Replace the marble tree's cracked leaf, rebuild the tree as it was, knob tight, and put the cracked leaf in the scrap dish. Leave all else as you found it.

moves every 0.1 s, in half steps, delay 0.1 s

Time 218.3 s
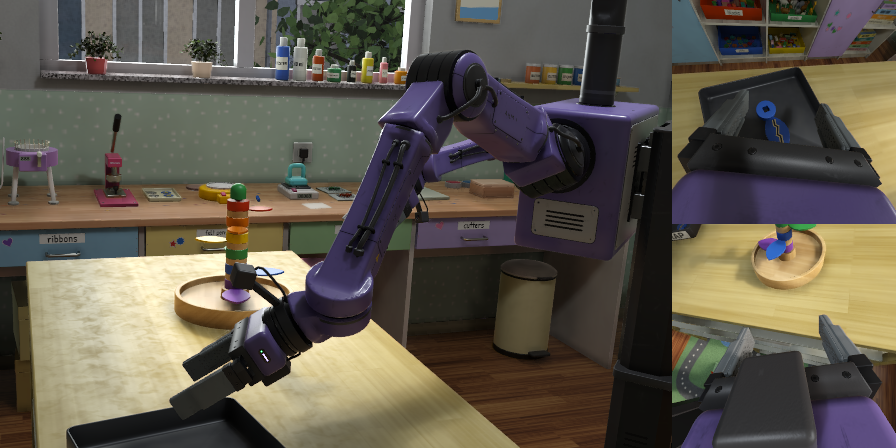C513 R520606678438557446435500576094e621561755 L464609483418557497496499600094e540518533

L521482517e495472529
hold
L503502504
hold
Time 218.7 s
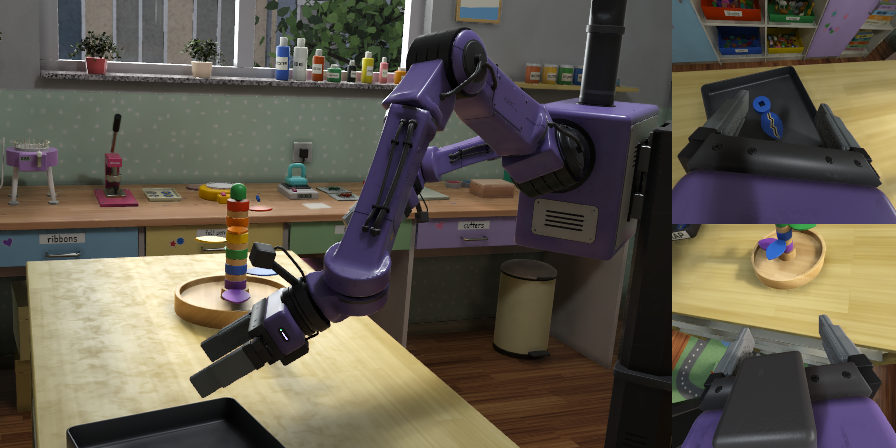C513 R520606678438557446435500576094e621561755 L466606485418557497496499600094e539514537

hold
hold
hold
hold
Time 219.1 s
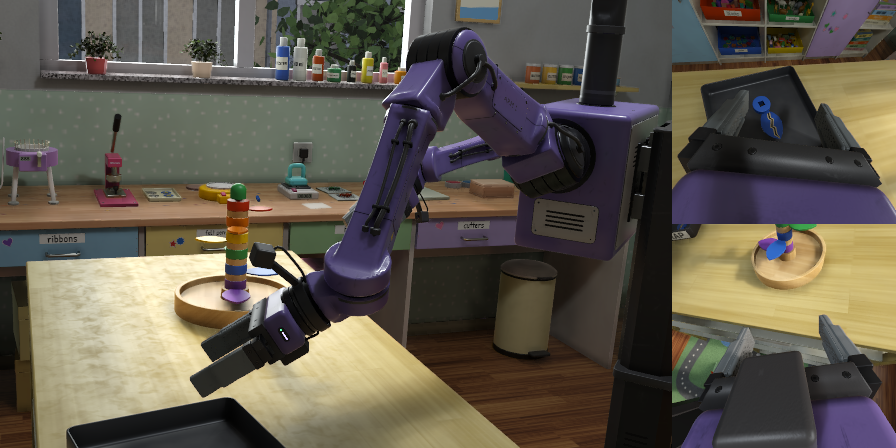C513 R520606678438557446435500576094e621561755 L467606485418557497496499600094e539514537

hold
hold
hold
hold
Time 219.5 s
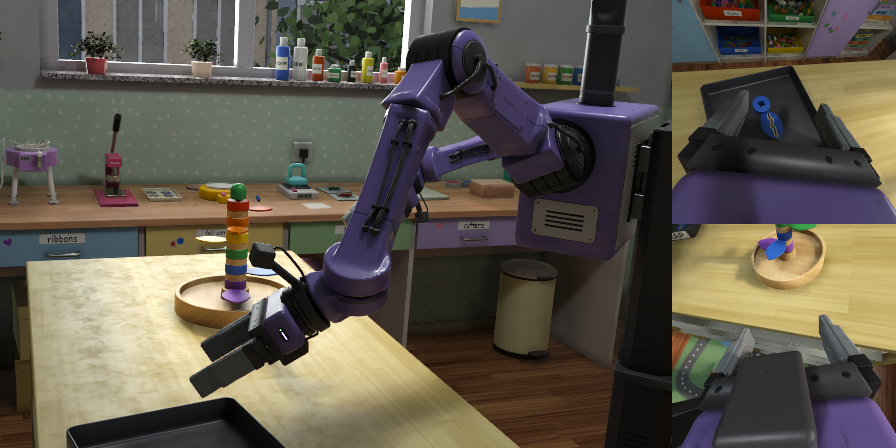C513 R520606678438557446435500576094e621561755 L467606485418557497496499600094e539514537

done
